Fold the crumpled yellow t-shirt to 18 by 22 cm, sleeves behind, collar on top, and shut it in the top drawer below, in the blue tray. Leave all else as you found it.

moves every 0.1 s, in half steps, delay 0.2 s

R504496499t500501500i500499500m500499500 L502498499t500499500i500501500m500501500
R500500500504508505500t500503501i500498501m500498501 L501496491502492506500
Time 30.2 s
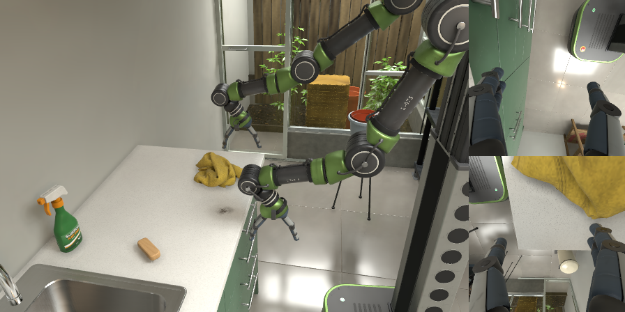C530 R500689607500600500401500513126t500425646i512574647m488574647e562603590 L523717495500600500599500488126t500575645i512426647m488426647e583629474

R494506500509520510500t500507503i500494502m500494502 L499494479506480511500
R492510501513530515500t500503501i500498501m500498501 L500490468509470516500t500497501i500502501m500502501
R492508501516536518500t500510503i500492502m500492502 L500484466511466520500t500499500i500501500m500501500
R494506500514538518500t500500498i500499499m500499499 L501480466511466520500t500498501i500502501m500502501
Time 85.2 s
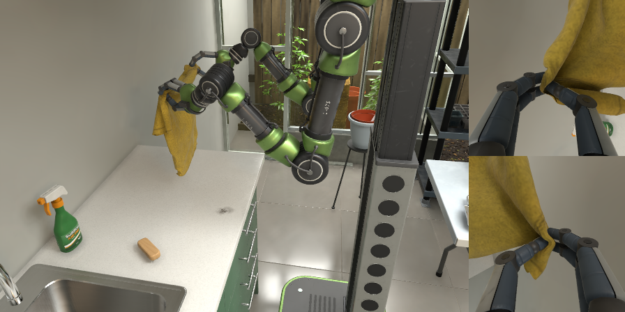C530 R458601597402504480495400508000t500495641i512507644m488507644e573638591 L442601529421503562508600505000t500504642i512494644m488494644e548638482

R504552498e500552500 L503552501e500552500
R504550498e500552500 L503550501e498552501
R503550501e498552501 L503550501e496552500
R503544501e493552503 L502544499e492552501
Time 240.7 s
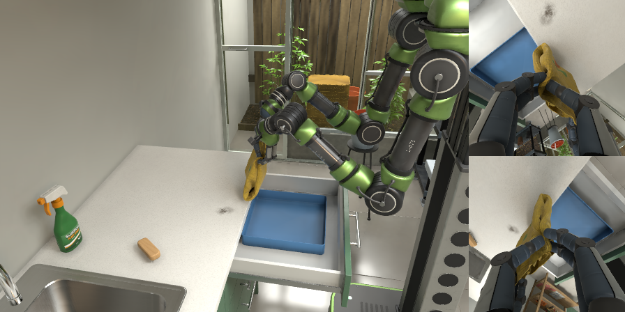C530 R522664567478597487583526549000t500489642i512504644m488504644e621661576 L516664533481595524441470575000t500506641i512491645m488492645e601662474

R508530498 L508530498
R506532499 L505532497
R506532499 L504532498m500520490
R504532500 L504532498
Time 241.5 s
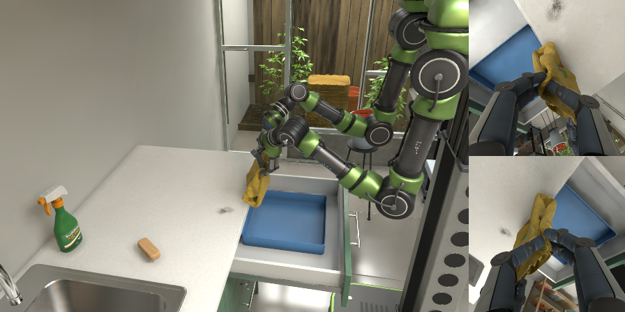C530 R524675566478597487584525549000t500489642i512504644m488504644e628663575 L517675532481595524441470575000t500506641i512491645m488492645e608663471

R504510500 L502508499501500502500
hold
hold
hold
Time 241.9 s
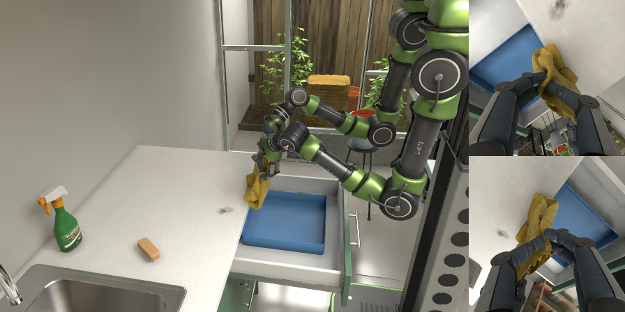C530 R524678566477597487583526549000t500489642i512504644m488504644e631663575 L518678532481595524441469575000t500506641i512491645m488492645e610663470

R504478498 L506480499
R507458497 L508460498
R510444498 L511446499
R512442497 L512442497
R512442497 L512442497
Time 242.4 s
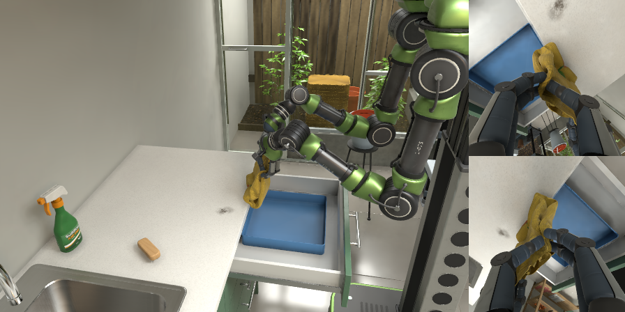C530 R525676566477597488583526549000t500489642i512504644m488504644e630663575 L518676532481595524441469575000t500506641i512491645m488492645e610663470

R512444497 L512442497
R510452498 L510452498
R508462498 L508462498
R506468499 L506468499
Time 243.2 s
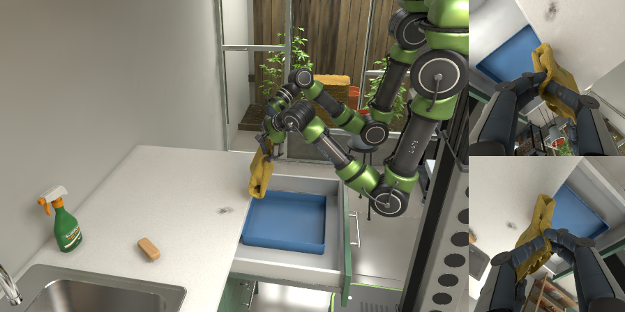C530 R527660565477597487583526549000t500489642i512504644m488504644e624662575 L521660532481595524441469575000t500506641i512491645m488492645e604663473

hold
hold
hold
hold
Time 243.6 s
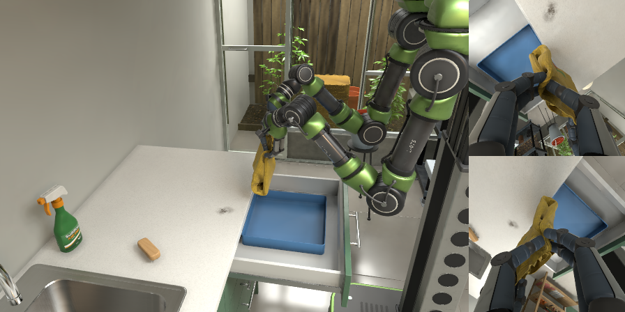C530 R528656565477597488583526549000t500489642i512504644m488504644e622661575 L521656532481595524441469575000t500506641i512491645m488492645e603662474

hold
hold
hold
hold
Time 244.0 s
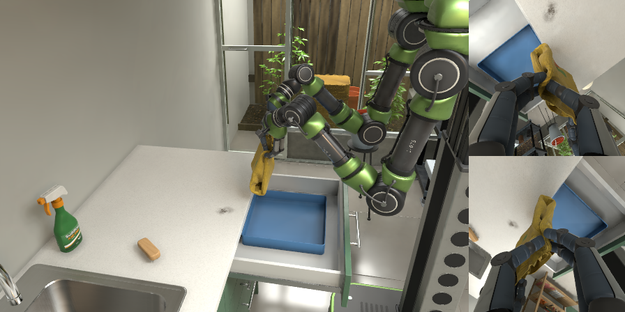C530 R528656565477597487583526549000t500489642i512504644m488504644e622661575 L521656532481595524441469575000t500506641i512491645m488492645e602662474

hold
hold
hold
R512500497 L508502498
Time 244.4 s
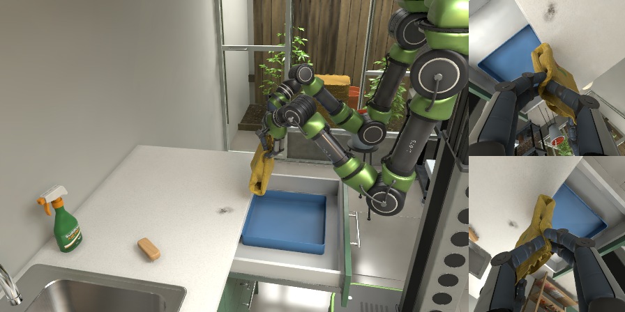C530 R528657565477597487583526549000t500489642i512504644m488504644e622661575 L521656532481595524441469575000t500506641i512491645m488492645e602662474

R520504495 L512504497
R526506495 L516506497
R528506494 L516506497
R528508494 L516508497
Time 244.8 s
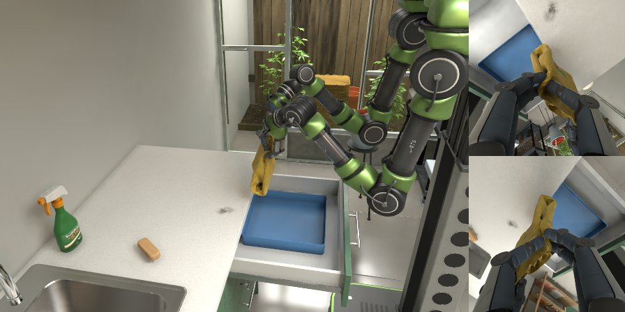C530 R529657565478597487583526549000t500489642i512504644m488504644e623662575 L522657531481595524441469575000t500506641i512491645m488492645e603662473

R526508495 L516510497
R524512495 L514512496
R522514494 L514514496
R518520496 L512520497
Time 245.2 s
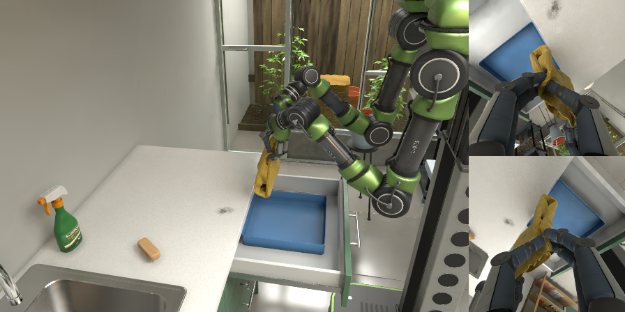C530 R533658564477597488583526549000t500489642i512504644m488504644e628663575 L524658531481595524441469575000t500506641i512491645m488492645e606663472

R515526495 L510526498
R510532498 L508530498
R508536498 L505534497
R506536499 L505536497
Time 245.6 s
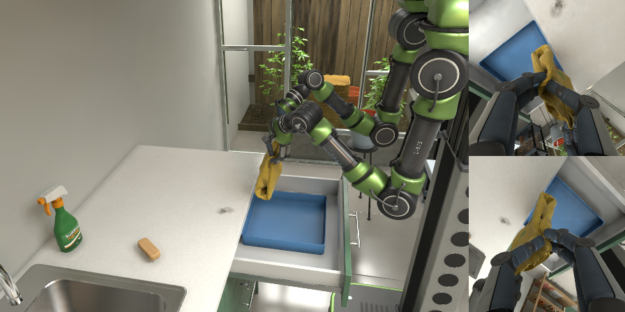C530 R536662563477597488583526549000t500489642i512504644m488504644e633663574 L526662530481595524441469575000t500506641i512491645m488492645e610663470

R506538499 L504538498
R504538498 L504540498
R502540499 L504540498
R502542499 L502540499
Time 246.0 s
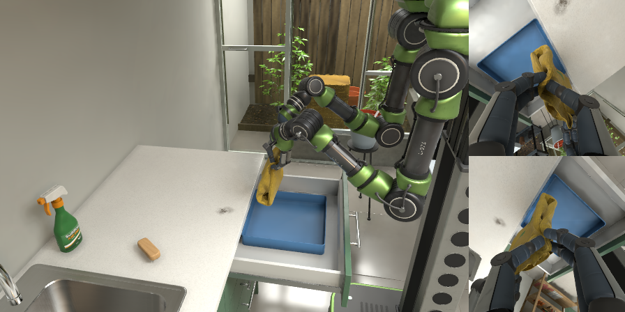C530 R537668563478597487583526549000t500489642i512504644m488504644e638664574 L527668530481595524441469575000t500506641i512491645m488492645e614664468

R502542499 L502544499
R500544500 L500544500
R500544500 L500546500
R498546501 L498546501
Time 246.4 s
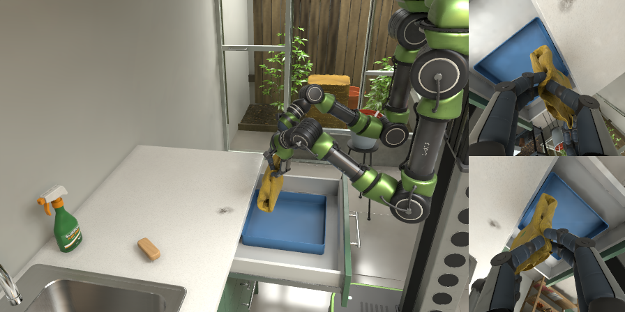C530 R537676563478597487583526549000t500489642i512504644m488504644e642664574 L527676530481595524441469575000t500506641i512491645m488492645e617664466

R498546501 L498546501
R498546501 L498544501
R498546501 L497544499
R496546502 L497546499
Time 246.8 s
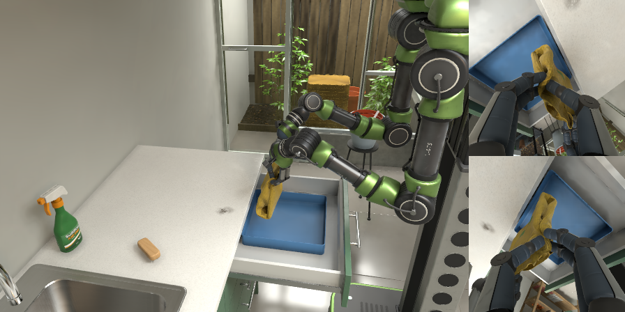C530 R537684563478597487583526549000t500489642i512504644m488504644e645664574 L526684530481595524441469575000t500506641i512491645m488492645e619664465

R496546502 L497546499
R496546502 L496546502
R496542502 L496544502
R498530501 L498530501
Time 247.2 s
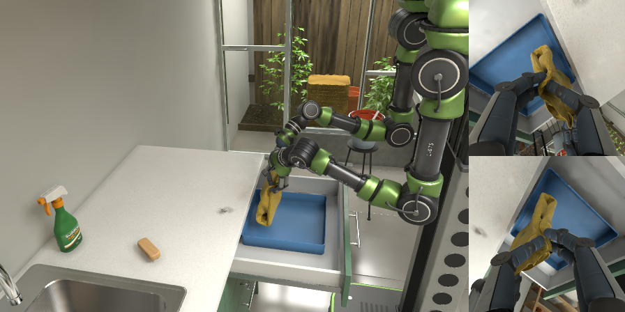C530 R536692563478597487583526549000t500489642i512504644m488504644e647664574 L525692530481595524441469575000t500506641i512491645m488492645e621663464

hold
hold
hold
hold
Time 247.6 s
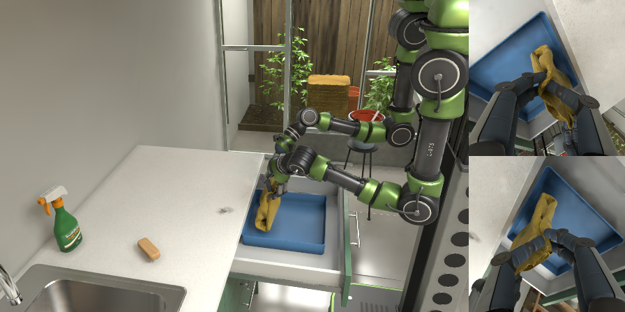C530 R535698564477597487583526549000t500489642i512504644m488504644e647663574 L524698531481595524441469575000t500506641i512491645m488492645e621663464

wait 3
R498500501 L494496501
R496502502 L488494503
R492504502 L482492504
R492506502 L480492505
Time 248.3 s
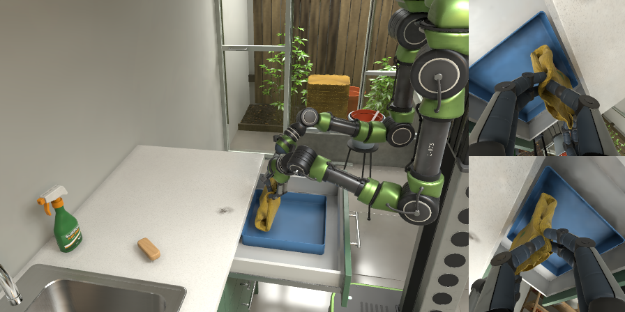C530 R535699564477597488583526549000t500489642i512504644m488504644e647663574 L524698531481595524441469575000t500506641i512491645m488492645e621663464

R490504502 L478492506
R492506502 L482494504
R500510500 L496502500
R510516498 L512512497
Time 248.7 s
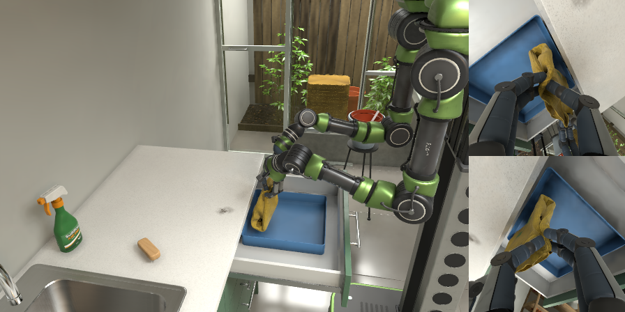C530 R533700564478597487583526549000t500489642i512504644m488504644e646664574 L521697532481595524441469575000t500506641i512491645m488492645e618664466

R518520496 L523520494
R520522495 L528522494
R520522495 L528522494
R520524495 L528524494
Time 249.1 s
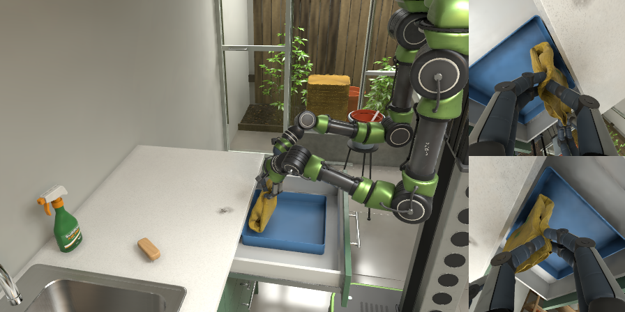C530 R534702564478597488583526549000t500489642i512504644m488504644e647664574 L521699532481595524441469575000t500506641i512491645m488492645e618664466

R522526496 L530526493
R522526496 L532526492
R522526496 L532526492
R523526494 L532526492
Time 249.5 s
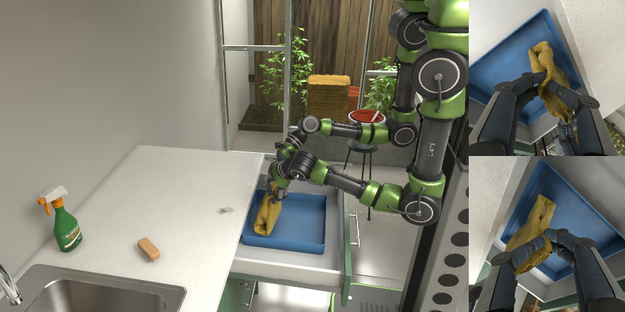C530 R537707563477597487583526549000t500489642i512504644m488504644e650663573 L526703530481595524441469575000t500506641i512491645m488492645e623663463

R523524494 L532528492
R523526494 L532528492
R524526495 L530528493
R522528496 L532530492
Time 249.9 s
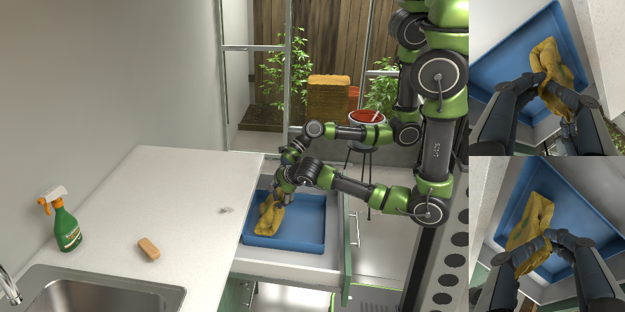C530 R541711562477597488583526549000t500489642i512504644m488504644e654663573 L531708529481595524441469575000t500506641i512491645m488492645e627663460

R524528495 L530530493
R524528495 L532530492
R523526494 L530530493
R523526494 L530530493
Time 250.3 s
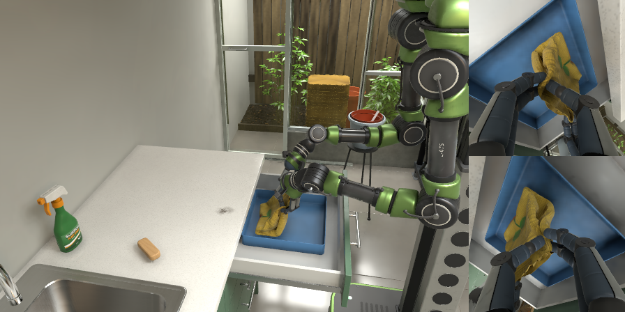C530 R544716562477597488583526549000t500489642i512504644m488504644e658662573 L536713528481595524441469575000t500506641i512491645m488492645e632662458

R524528495 L530532493
R524530495 L528532494
R524530495 L528532494
R523528494 L526532495
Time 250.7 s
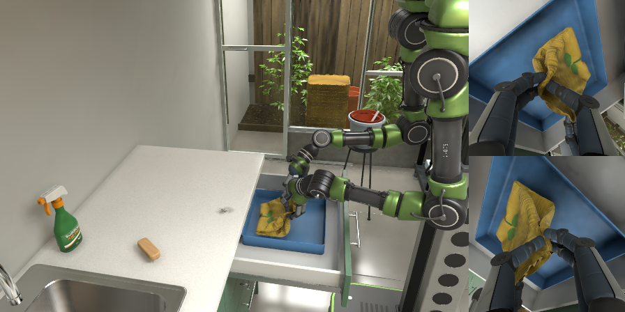C530 R548721561477597487583526549000t500489642i512504644m488504644e661662573 L541719527481595524441469575000t500506641i512491645m488492645e635661455

R522528494 L525534493
R520528495 L523534494
R520528495 L522532494
R518530496 L520532495
